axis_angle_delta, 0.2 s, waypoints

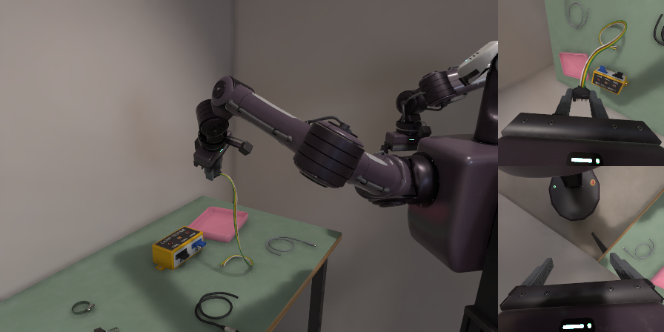R 305 42 282, 0 0 -100, 0 100 0, 110. L 315 597 309, 59 -7 -80, -63 58 -51, 32. Camera -655 690 643, 93 -18 -31, -19 -98 2

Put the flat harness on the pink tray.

right position: 0.0 -0.1 0.0; rotation: 0.84 -0.53 -0.10 0.1
left position: 0.2 -1.0 5.5; rotation: -0.70 -0.71 0.00 6.1; gripper: 0.1
